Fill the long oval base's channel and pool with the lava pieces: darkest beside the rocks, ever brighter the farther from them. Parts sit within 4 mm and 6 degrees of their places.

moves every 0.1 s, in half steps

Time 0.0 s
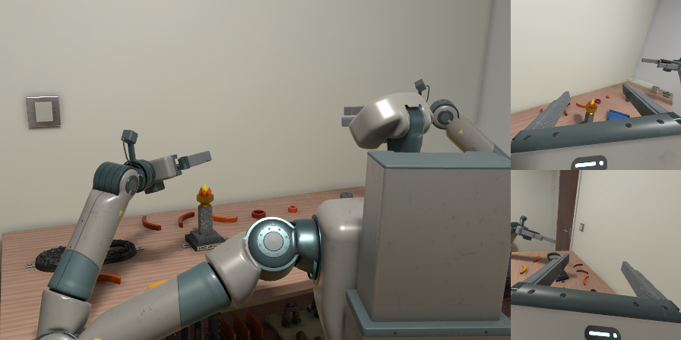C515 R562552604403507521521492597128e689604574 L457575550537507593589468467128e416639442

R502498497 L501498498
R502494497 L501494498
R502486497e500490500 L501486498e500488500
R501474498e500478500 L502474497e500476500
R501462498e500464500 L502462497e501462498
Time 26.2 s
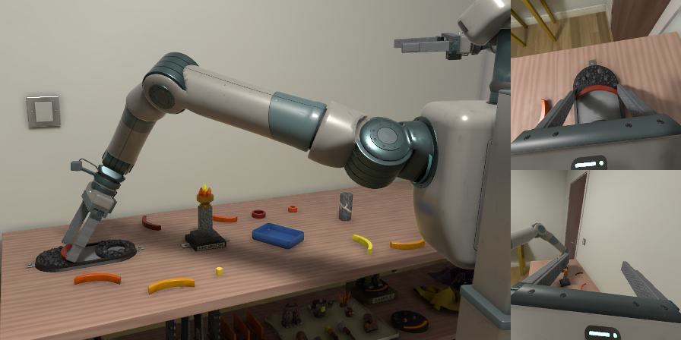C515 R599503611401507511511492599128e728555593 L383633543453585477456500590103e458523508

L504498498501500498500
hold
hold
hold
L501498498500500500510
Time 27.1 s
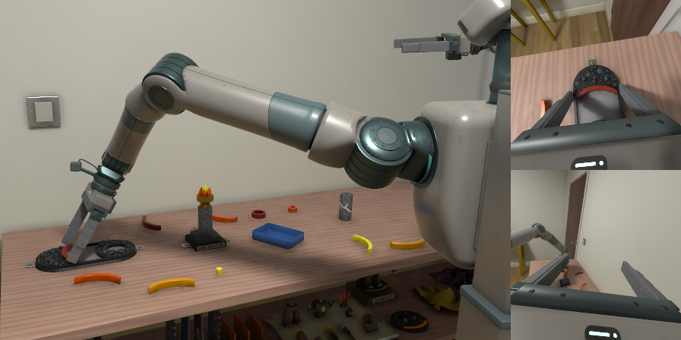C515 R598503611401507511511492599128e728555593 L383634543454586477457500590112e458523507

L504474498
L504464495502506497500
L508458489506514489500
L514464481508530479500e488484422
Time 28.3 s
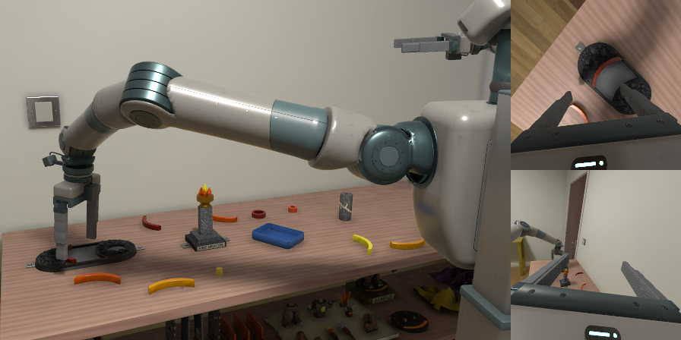C515 R598503611401507511511492599128e728555593 L393626534491600502522500598118e454526475

L537498463496560489500
L533498462498560496500
L530498465500560500500
L528494469505560506500
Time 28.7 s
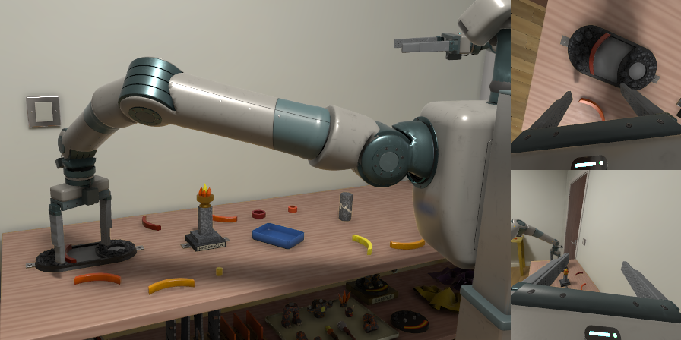C515 R599503611401507511511492599128e728555593 L399627527497600502560500580118e456523470

L526494472510560510500
L527494473517560515500
L527494473523560517500
L530494473528560516500
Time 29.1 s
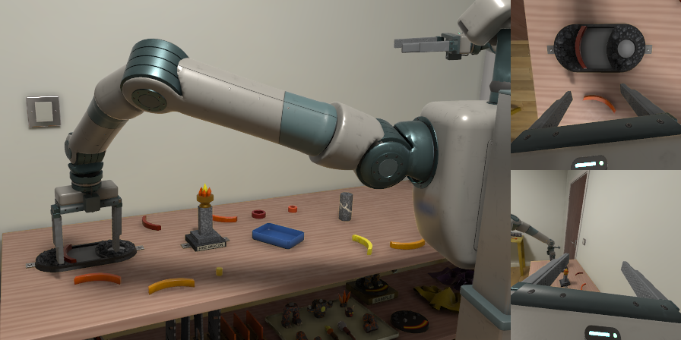C515 R599503611401507511511492599128e728555593 L404626522492599513585500552118e460516460

L533494469534558515500e530486413
L533496469536556512500e527500416
L530498470534550508500e524514421
L523502475531542505500e517530430
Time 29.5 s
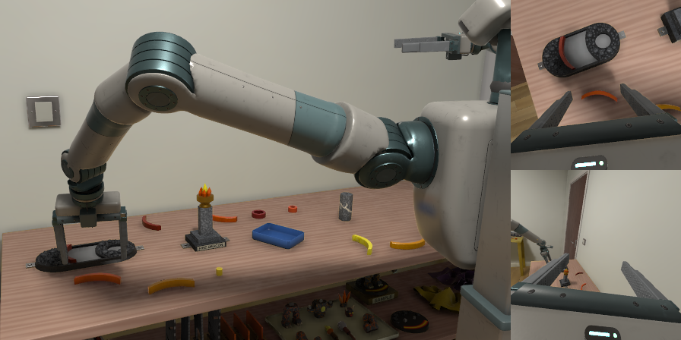C515 R599503611401507511511492599128e728555594 L409626518492594534597500523118e465514444

L517512480522530504500e509542444
L512516487516520502500e503542462
L509516494507512500500e499530482
L507508498
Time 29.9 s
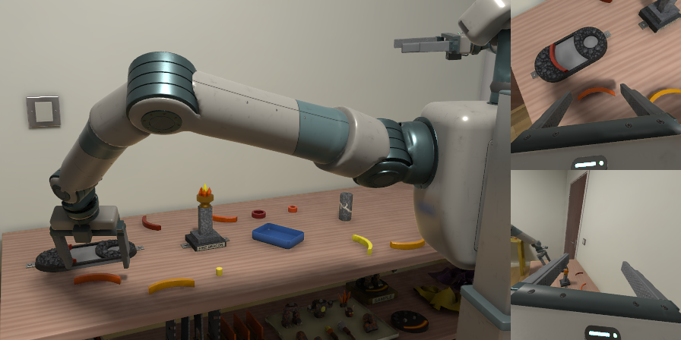C515 R598503611401507511511492599128e728555594 L411628515498588548600500505118e466521436

hold
hold
hold
hold
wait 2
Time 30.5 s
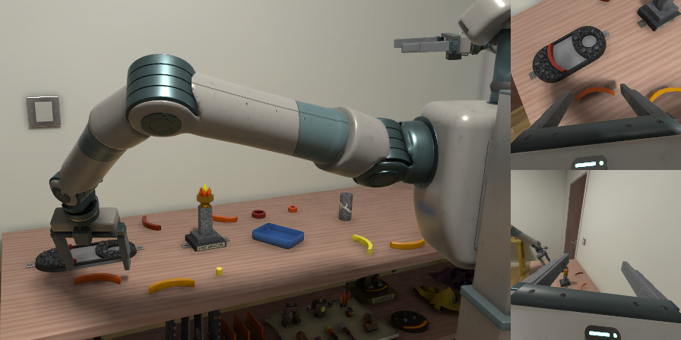C515 R599503611401507512511492599128e728555594 L412629515498588547600500504118e466522436

hold
L498508496502500501500
L495520496
L495526496
L498524499500502500500
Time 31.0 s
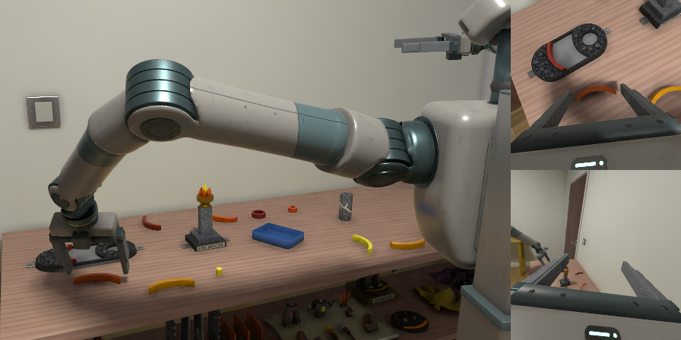C515 R599503611401507511511492599128e728555594 L411632514498588548600500504118e465524436

L501518498
L503510500
hold
L502500497
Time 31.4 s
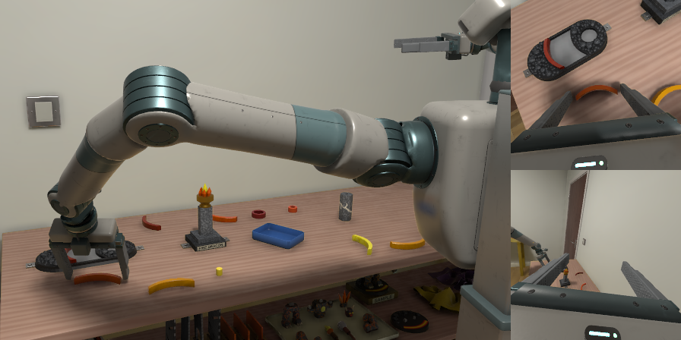C515 R599503611401507511511492599128e728555593 L411635514499588548600500503118e464526437

hold
L501498498500500500480
L501498498
hold
hold
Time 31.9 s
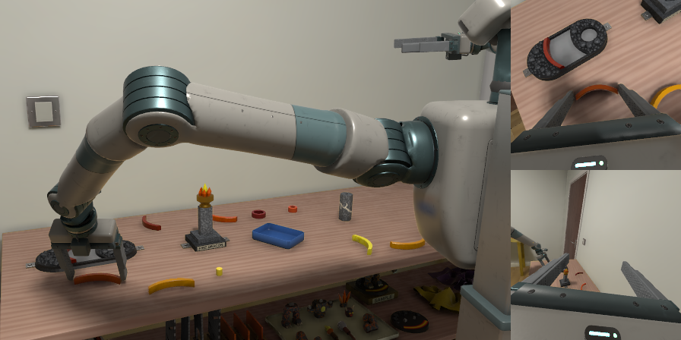C515 R599503611401507512511492599128e728555593 L411635514499588548600500503103e464526437

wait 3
L501498498500500500492
hold
hold
L503478500
L503460500499498502500
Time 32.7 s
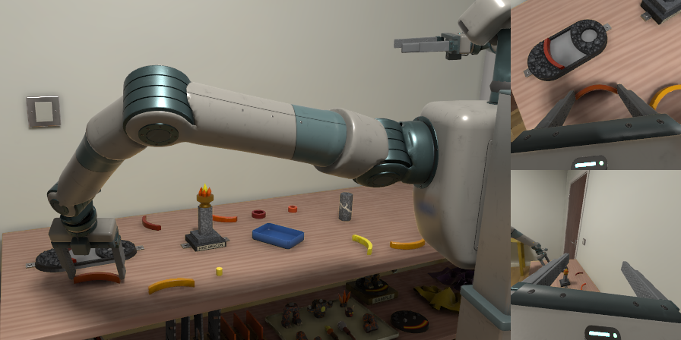C515 R598503611401507512511492599128e728555594 L411634514499588548600500504103e464526437

L496448505492490501500
L492452511484478498500
L485464524474464495500e489444572
L480476530466454492500e482460586
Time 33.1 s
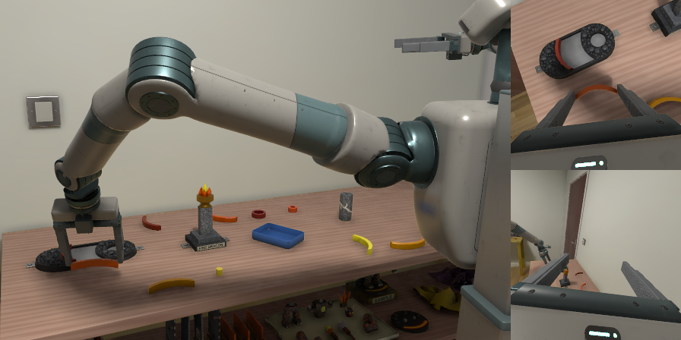C515 R599503611401507512511492599128e728555593 L409626517494593536598499519103e465516443

L475488534463446490500e474484593
L472494531464442488500e470502597
L475498527468440486500
L481500523472438484500
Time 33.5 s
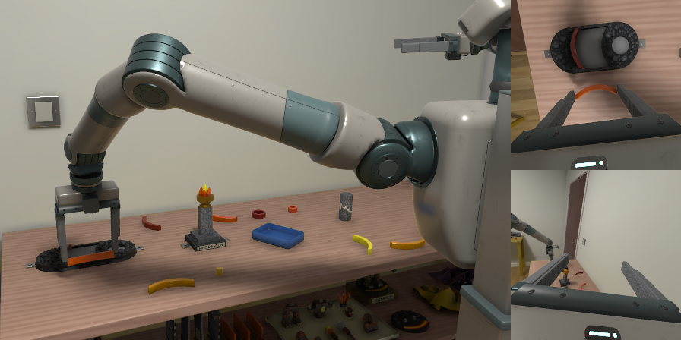C515 R598503611401507512511492599128e728555594 L404625523493599512586499552103e460514459

L485500521479438485500e473542567
L485500524484440488500e475550554
L484498525490440490500e480550545
L481496529495440494500e482546541
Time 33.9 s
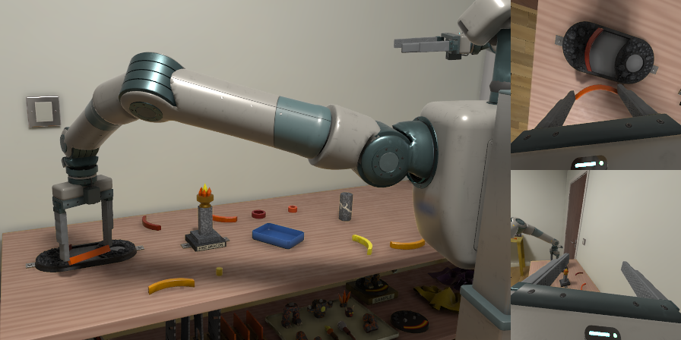C515 R598503611401507512511492599128e728555593 L401626527499600501564500577103e456522470

L480496535500440500500
L476496537504440505500
L471496536505440514500
L467496535506440519500
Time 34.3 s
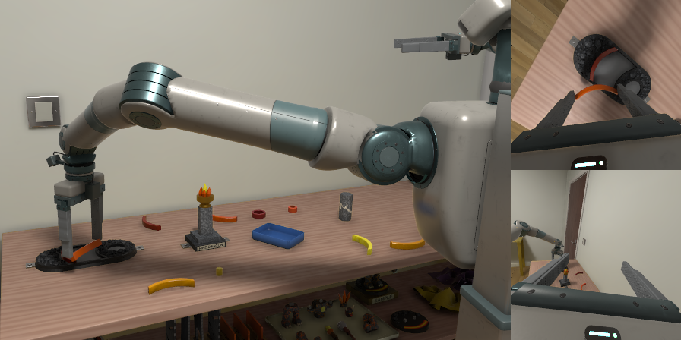C515 R599503611401507512511492599128e728555593 L396626534495600501527500596103e454526476

L467494535505440526500
L466492532503440532500
L470490530500440537500
L476492529498440540500
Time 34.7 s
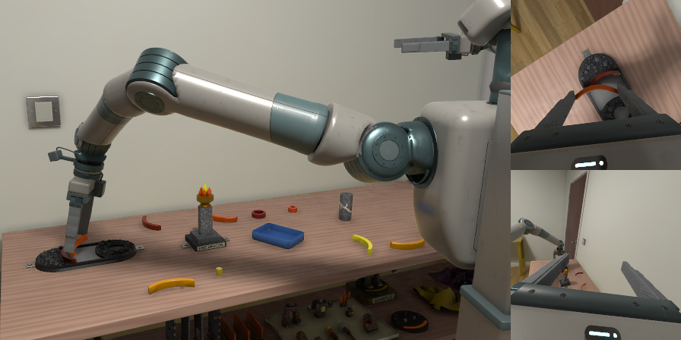C515 R599503611401507512511492599128e728555593 L389625540476597496489501599103e456520484

L483494527496444539500
L488498526494452535500
L491506518493462527500
L495514514493474520500
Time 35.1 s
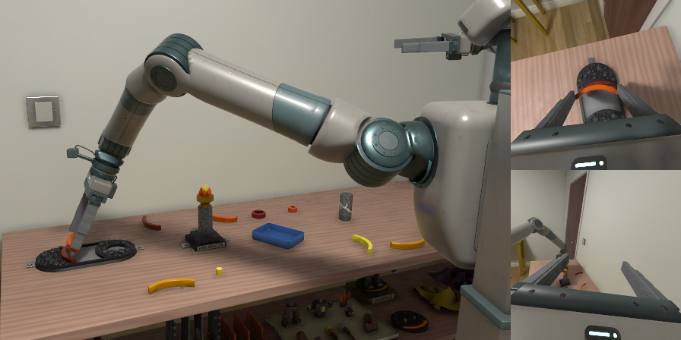C515 R599503611401507512511492599128e728555593 L387625544460590484464500593103e460514503

L496516505496484512500
L499510502
L501504498
hold
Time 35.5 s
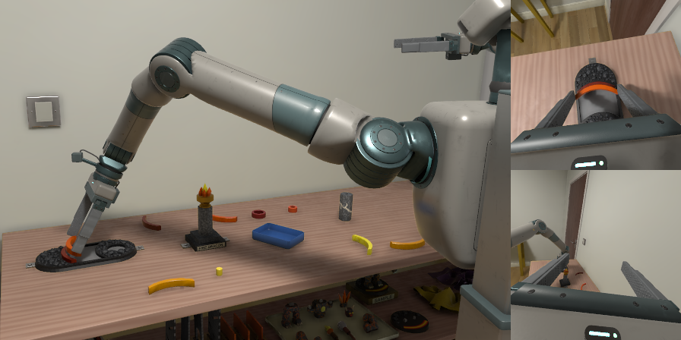C515 R598503611401507511511492599128e728555594 L386628545457588480457500590103e462515510

hold
hold
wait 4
L503498500499498502500
L503500500
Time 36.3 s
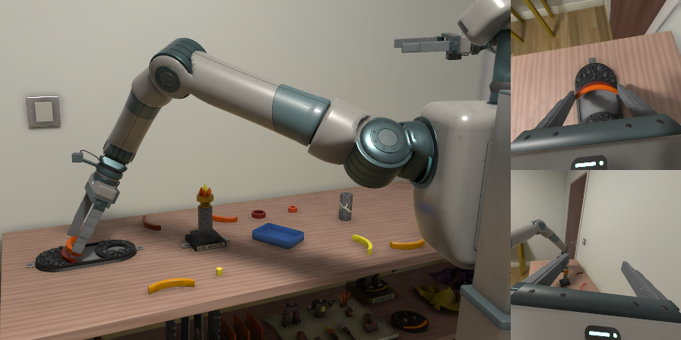C515 R599503611401507512511492599128e728555593 L386628545457588479457500590103e462515510

L503504500
L503508500
L503510500
L501510498
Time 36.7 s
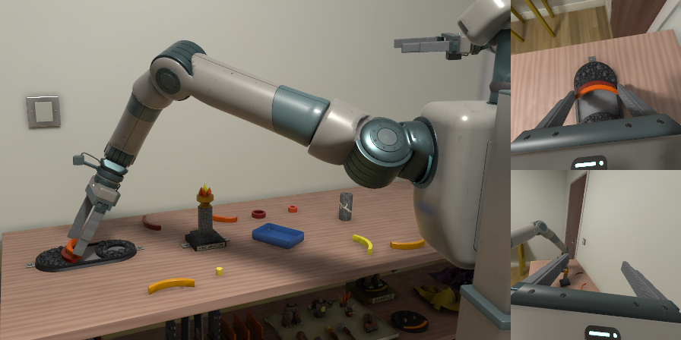C515 R599503611401507512511492599128e728555593 L386630545457588479456500590103e462517512

L501508498
L502510497
L501510496
L498508496
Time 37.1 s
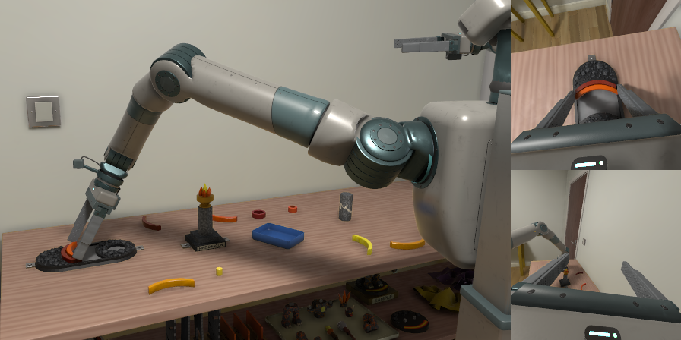C515 R599503611401507511511492599128e728555593 L386633545457588479456500590103e461518512

L498504496
hold
hold
L501498498500500500510
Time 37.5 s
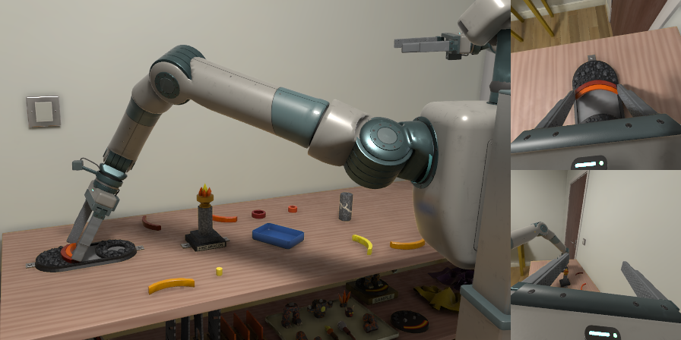C515 R599503611401507511511492599128e728555593 L386633545457588479456500590104e461519512

L501498498500500500509
L503496500
L504484498
L505470496502502501500
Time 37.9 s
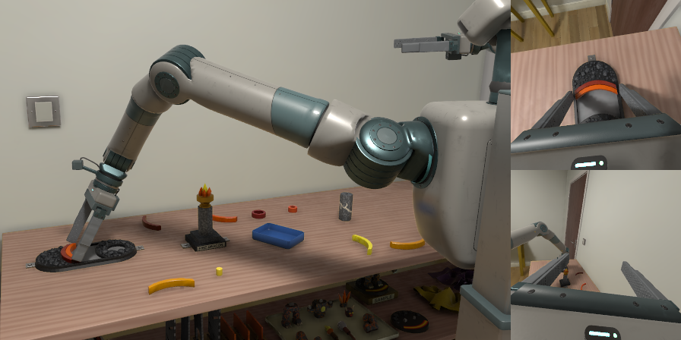C515 R598503611401507511511492599128e728555593 L386632545457588479456500590112e461519512

L517460490500512500500
L534458480500524500500
L561464468500542500500
L583472454500556500506
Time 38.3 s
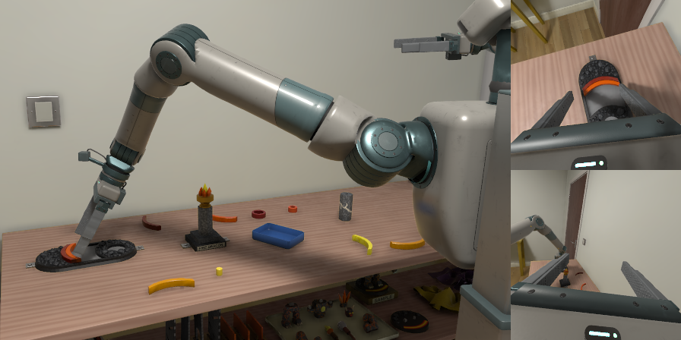C515 R598503611401507511511492599128e728555593 L392626542453587488473499596112e463508506

L598482445498564499500e532412437
L601490443500568497500
L604498443500568497500
L606502444500568497500
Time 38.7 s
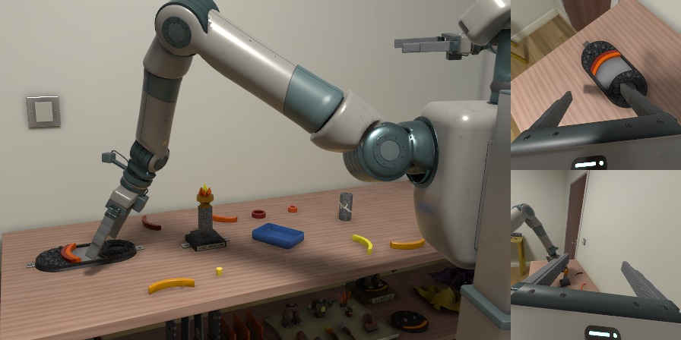C515 R599503611401507511511492599128e728555594 L410624532452588508515500599118e468494492

L608502445500568497500
L606500447498570499500
L606498447498570499500e519490387
L606498447498570499500e525492392
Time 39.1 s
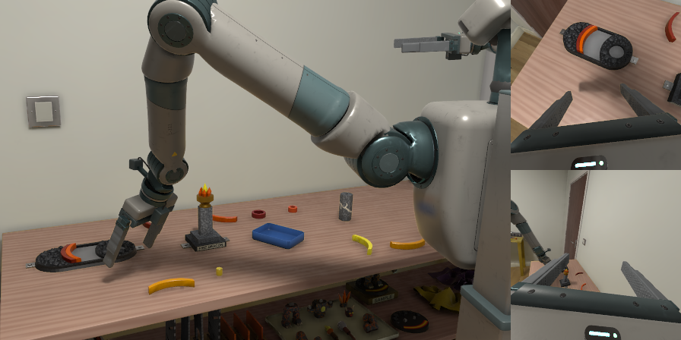C515 R598503611401507511511492599128e728555594 L429625522460588526555500583118e470492466

L606498447498568499500e529500387
L605500445498568499500e531508384
L595502448498562499500e531508401
L583504454498554499500e529506424
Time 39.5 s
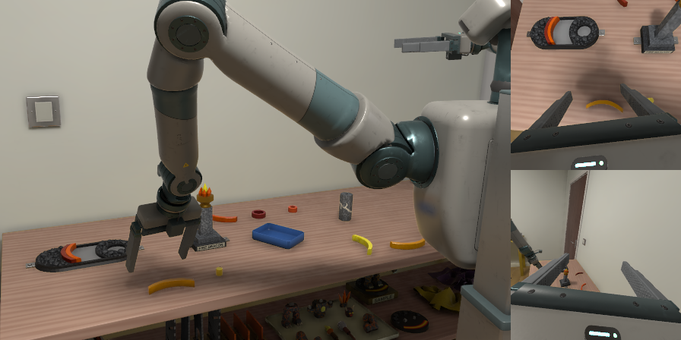C515 R599503611401507511511492599128e728555594 L447625513474588539584500554118e476493445

L565512466498542499500e517512450
L545516476498530499500e506518465
L526518485498516499500
L513514492498508499500
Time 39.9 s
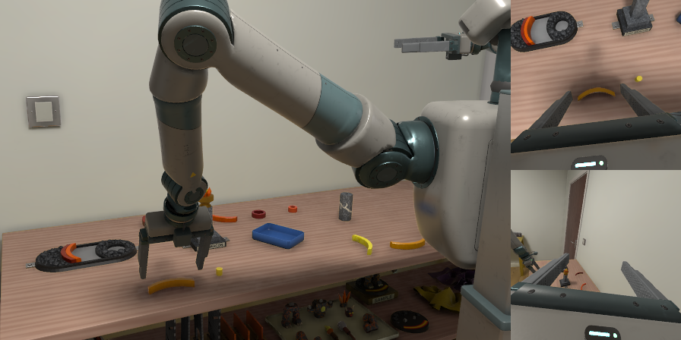C515 R599503611401507511511492599128e727555594 L454628509482589543592500539118e478496436

hold
hold
hold
hold
hold
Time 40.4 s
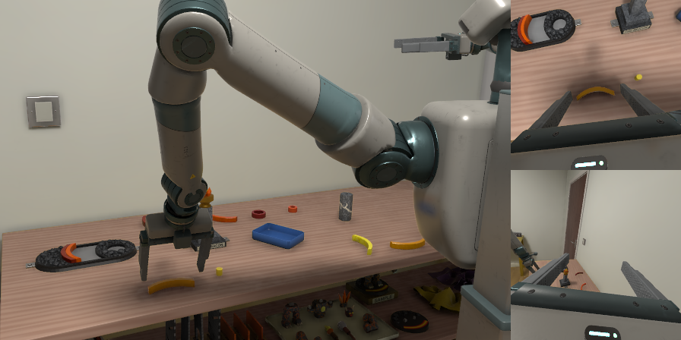C515 R599503611401507511511492599128e728555594 L455629509482589542592500538118e477497437

hold
L499508494
L498520493
L496526495e488538479
L498524496e488538479
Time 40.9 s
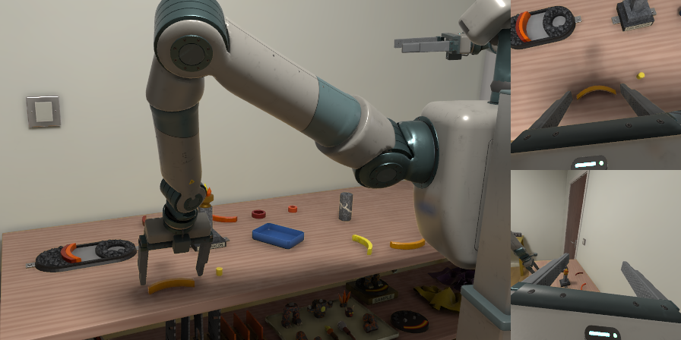C515 R599503611401507511511492599128e728555594 L454632508482589542592500538118e476500435

L501516498e492530484
L502510497e494520491
L503504500e496514492
L503502500e498510493
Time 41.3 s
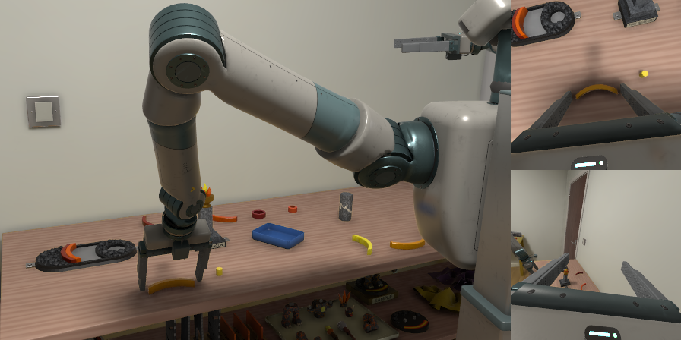C515 R599503611401507511511492599128e727555594 L454635508482589542592500538118e475505432

Le498506496
hold
hold
L501498498500500500480
hold
